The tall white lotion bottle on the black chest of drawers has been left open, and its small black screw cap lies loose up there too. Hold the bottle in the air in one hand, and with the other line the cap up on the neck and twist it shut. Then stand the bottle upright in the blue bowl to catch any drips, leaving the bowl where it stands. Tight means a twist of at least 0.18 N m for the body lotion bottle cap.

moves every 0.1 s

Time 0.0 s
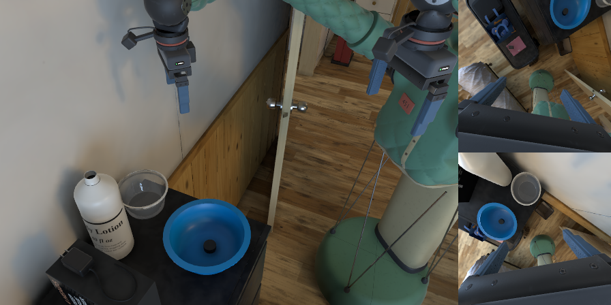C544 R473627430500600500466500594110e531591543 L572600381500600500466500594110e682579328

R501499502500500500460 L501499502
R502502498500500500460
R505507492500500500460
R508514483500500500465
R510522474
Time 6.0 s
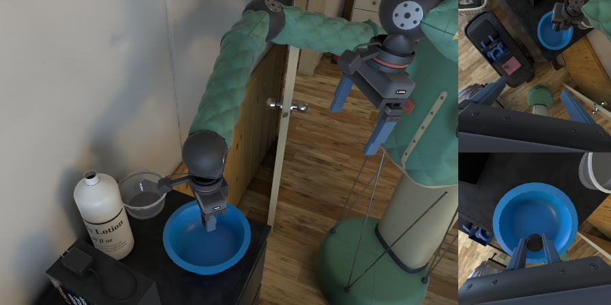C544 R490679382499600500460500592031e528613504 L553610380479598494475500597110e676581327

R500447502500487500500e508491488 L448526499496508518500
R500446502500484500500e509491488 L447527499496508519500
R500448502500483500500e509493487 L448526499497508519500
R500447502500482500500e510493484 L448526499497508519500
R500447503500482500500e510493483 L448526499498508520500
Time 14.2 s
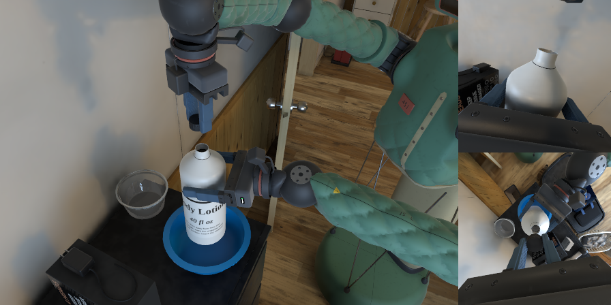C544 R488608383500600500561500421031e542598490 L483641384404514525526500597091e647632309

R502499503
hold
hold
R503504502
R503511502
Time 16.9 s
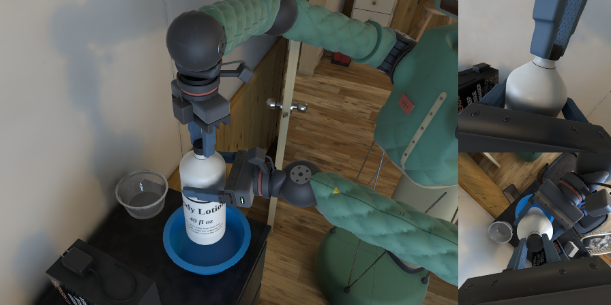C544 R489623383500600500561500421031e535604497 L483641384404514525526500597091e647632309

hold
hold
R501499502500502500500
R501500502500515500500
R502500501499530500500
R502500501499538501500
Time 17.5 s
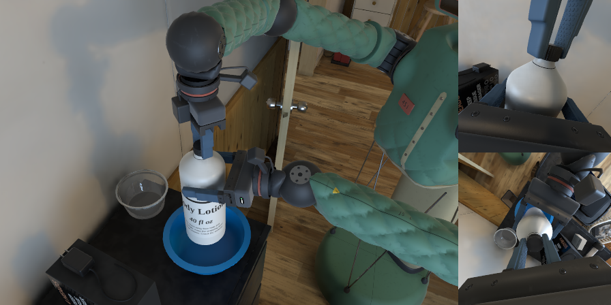C544 R489624382500600499536499407031e535604497 L483641384404514525526500597091e647632309

R501500502500539501500
R501500502500538500500
R501500502500539500500
R501499502500538500500
R501499502500540500500
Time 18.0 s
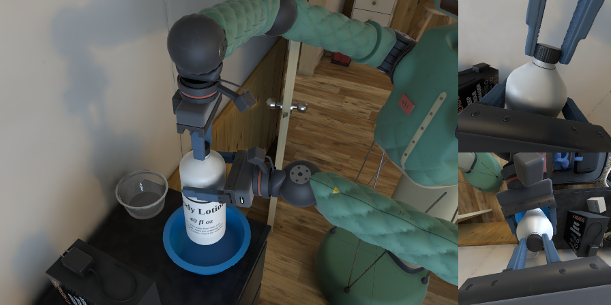C544 R489624382500600500474500403031e535604497 L483641384404514526526500597091e647631309

R501500502500539500500 L502497501500500500500
R501500502500539500500
R501500502500539500500
R500499502500539500500
R500499502500539500500
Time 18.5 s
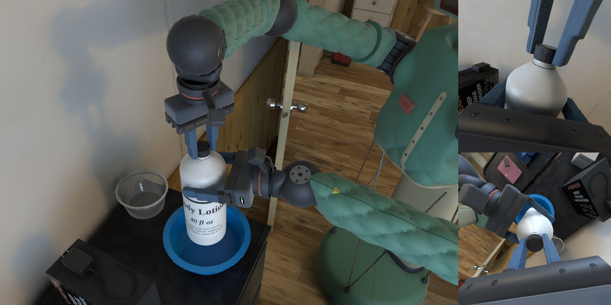C544 R489624382500600499414500449031e535605497 L483641384404515526526500597091e647631309

R500499503500539500500
R501499503500540500500
R501499503500539500500
R501499503500539500500
R501500503500539500500
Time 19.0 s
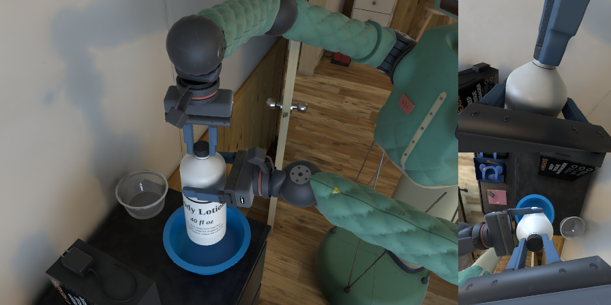C544 R489625382500600499402500518031e535604497 L483641384404514526526501597091e647631309

R501500503500539500500
R501499503500538499500
R501499503500538499500
R501499503500539500500
R501499503500539500500
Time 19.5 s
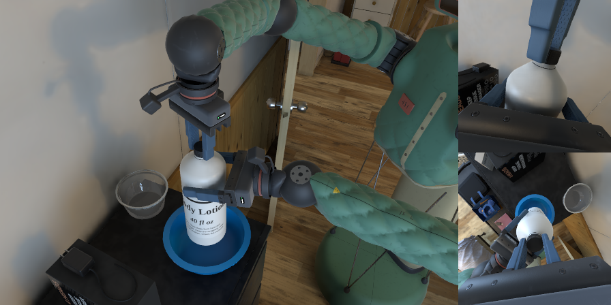C544 R489625382500600499431500572031e535604497 L483641384404514526526501597091e647631309

R501500503500539499500
R501500503500539499500
R501499503500539500500
R502499503500539500500 L501495502
R502499503500539500500
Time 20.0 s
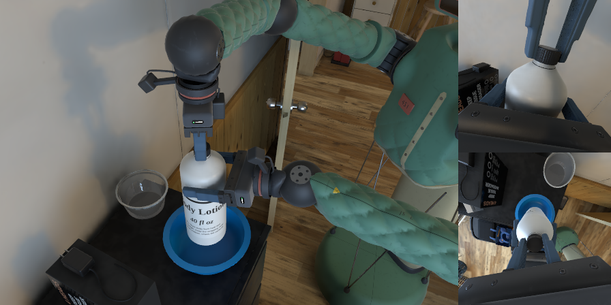C544 R488625382500600500502500600031e535604497 L483641384404514526526501597091e647631309

R502500503500539500500
R502500502500539500500
R502499502500539500500
R502499502499539500500
R502499503499539500500
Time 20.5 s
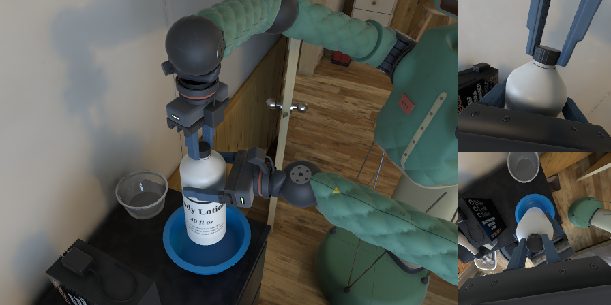C544 R489625383500600500566500575031e536603497 L483641384404514526526500597091e647631309

R502499503499539500500
R502499502500539500500
R502499502500539500500
R502499501499539500500
R502499502499540500500
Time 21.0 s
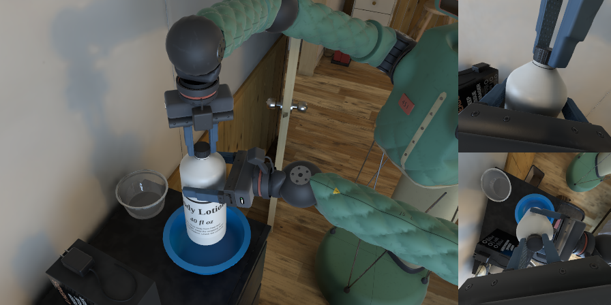C544 R489625383500600500599500514031e536602498 L483641384405514526527500596091e647631309

R502499502499540500500
R526491474493531499500
R502498503500494500500 L501497501500499500500
hold
L499500506497501500500
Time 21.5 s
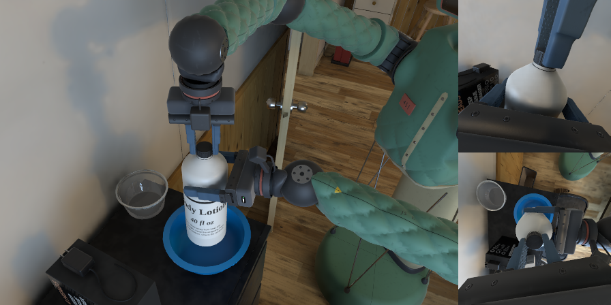C544 R490624382501600500600499498031e538597499 L484641384404514525526501597091e647631309

R497500505
L501498500
R501499502500499501525e492527484
L504496499
hold
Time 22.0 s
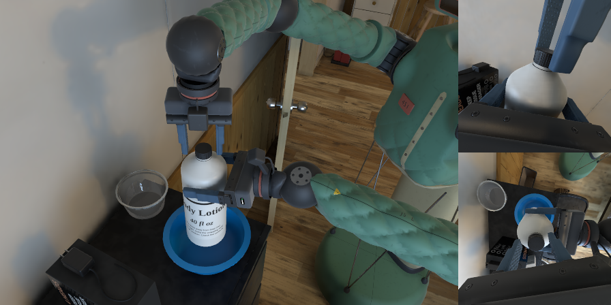C544 R489625383500600500600500498056e536602498 L484641384405514527527500596091e647631309

hold
R501497503 L501497503
R502492503 L501502503
R502487502 L501509502
R502480502 L500520500500500499500
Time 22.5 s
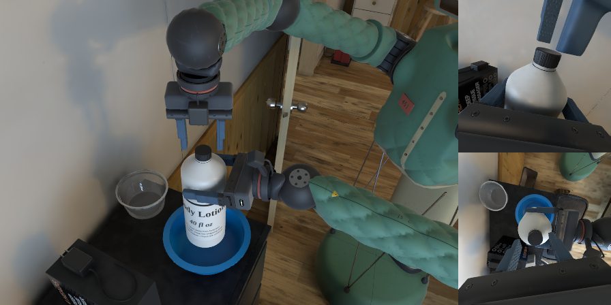C544 R489622383500600500600500499056e536601498 L483644384405514527527500596091e647633309

R501476501 L500527500
R501478502 L500529501
R502483502 L501529502
R502490503 L501523502e493521499
L501515502e494514500
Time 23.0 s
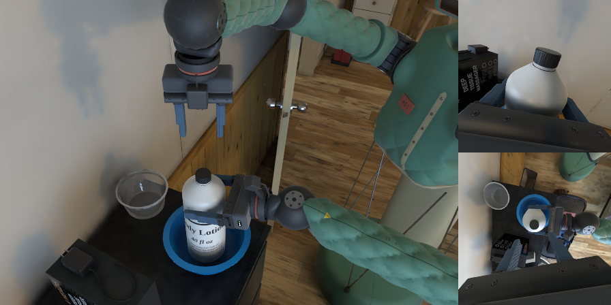C544 R489614383500600500600500499056e540598494 L483658384405515527527500596091e645645307

R501498504 L501507502e494509501
L502504502500500499500e495506501
Le496503501
hold
L501499501500500500500
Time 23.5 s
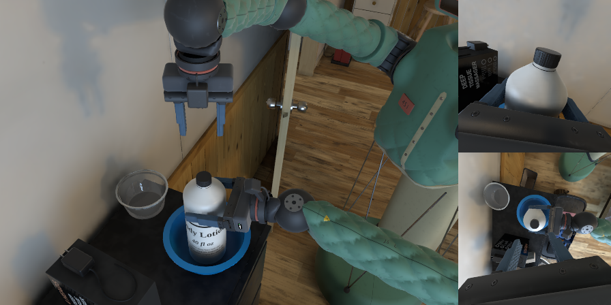C544 R489614383500600500600500499056e540598494 L483661384405515527527499596091e645647307

hold
hold
L501497502500500500500
R501499502
hold
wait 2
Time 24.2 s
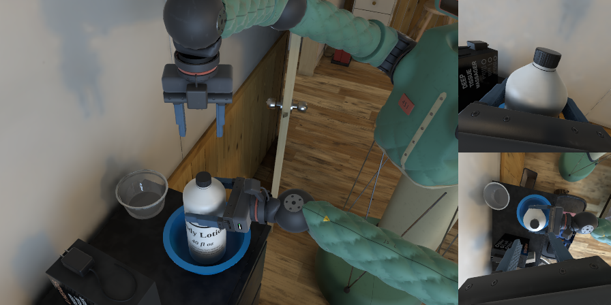C544 R489614383500600500600500499056e540598494 L483661384405515527527499596091e645647307

hold
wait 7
L501498502500500500519
hold
hold
hold
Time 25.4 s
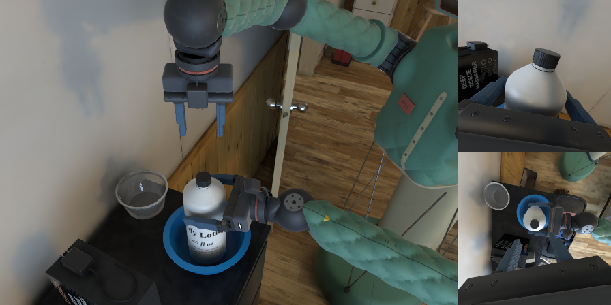C544 R489614383500600500600500499056e540598494 L483661384405515527527499596110e645647307

L503500500
L508500499
L517498497
L527495495
L535493493499500500500
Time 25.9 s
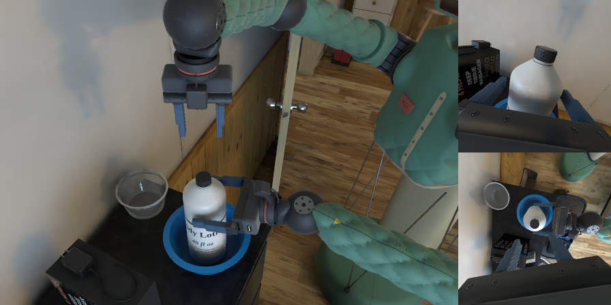C544 R489614383500600500600500499056e540598494 L489661382405515527527499596110e652648305

L539492492
L538492492
L535494492e532498494
L529494493e526499496
L522496495e520500497
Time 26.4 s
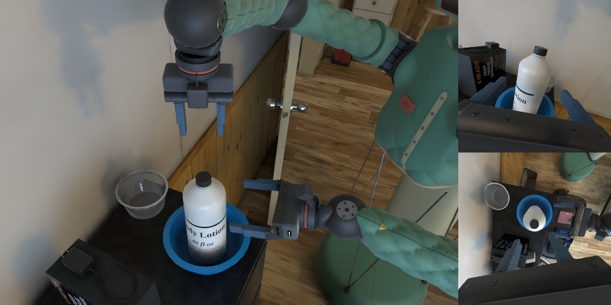C544 R489614383500600500600500499056e540599494 L508658377405516526527500596110e670647301

L514496498e512500498
L507497500e502501500
R501498503 L502498502e497502500
Le496501500
hold
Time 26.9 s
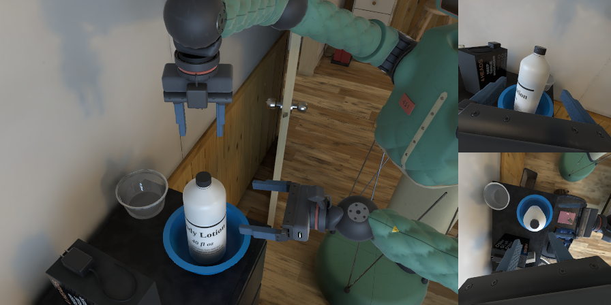C544 R489614383500600500600500499056e540599494 L511657376405516527527500596110e674647301

hold
hold
R502499502 L501498502
hold
hold
hold
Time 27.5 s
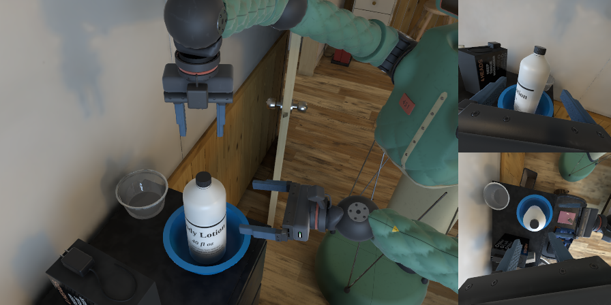C544 R489614383500600500600500499056e540599494 L511657376405516527527500596110e674647301

hold
hold
hold
R501498502
hold
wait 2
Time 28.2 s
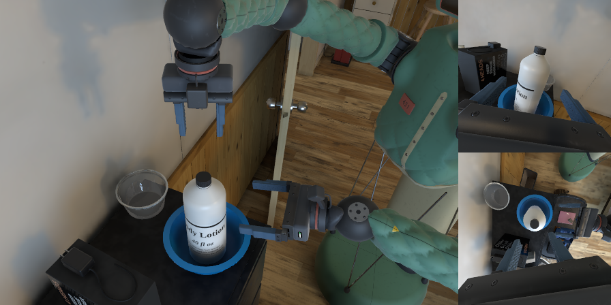C544 R489614383500600500600500499056e540599494 L511657376405516527527500596110e674647301

done
